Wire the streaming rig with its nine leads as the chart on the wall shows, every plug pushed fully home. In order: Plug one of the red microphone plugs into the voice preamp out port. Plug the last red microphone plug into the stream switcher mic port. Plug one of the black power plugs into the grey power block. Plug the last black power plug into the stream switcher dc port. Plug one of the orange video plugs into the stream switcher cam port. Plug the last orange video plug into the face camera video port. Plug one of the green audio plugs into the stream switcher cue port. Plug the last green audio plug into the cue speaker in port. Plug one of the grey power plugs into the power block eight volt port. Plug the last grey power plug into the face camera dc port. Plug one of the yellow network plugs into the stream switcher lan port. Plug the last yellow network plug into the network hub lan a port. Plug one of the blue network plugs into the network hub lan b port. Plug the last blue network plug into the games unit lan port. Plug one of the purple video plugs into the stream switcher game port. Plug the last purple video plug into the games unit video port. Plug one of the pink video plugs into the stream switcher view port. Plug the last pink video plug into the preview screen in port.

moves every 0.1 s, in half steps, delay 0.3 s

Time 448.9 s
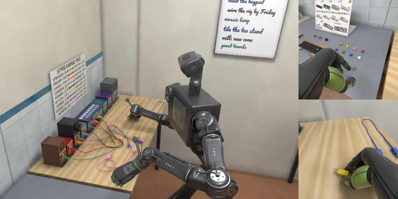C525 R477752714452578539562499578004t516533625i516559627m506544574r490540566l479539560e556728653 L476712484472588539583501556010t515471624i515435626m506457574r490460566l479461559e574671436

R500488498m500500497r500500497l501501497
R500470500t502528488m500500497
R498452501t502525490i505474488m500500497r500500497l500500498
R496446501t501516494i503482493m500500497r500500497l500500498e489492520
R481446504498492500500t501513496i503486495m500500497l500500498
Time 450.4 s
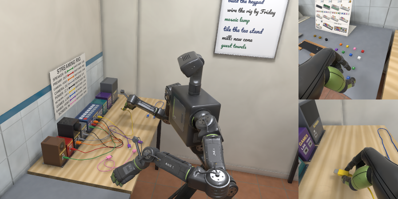C525 R462736716446580527545501589003t515533624i516558626m507545563r490542556l478542551e548723662 L476712484472588539583501556010t515471624i515435626m506457574r490460566l479461559e574671436

R476500505500490500500t502524491i504477490
R476502505500490500500t502522492i503478491
R468506507500486500500t502514496i501486495
R455516510498486500500i497486495
R446524512500486500500t507514495i493484493
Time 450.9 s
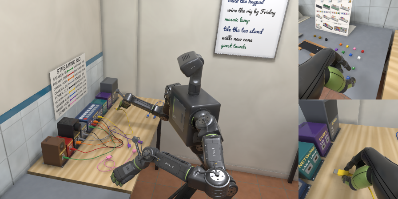C525 R451737719444581518531501595002t515534624i518558626m507545563r490543556l478542551e542720667 L476712484472588539583501556010t515471624i515435626m506457574r490460566l479461559e574671436

R453528510t508515495i499484494
R468524505500496500500t506519493i502482493
R485512501t503522492i504480492
Rt501519493i503481493
Rt500514495i502486495
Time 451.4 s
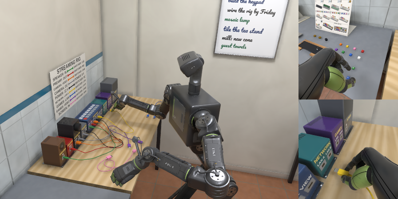C525 R438743721443581511521501598003t518534624i516558626m507545563r490543556l478542551e535717668 L476712484472588539583501556010t515471624i515435626m506457574r490460566l479461559e574671436

R502498500
R502498500
Rt500514496
hold
hold
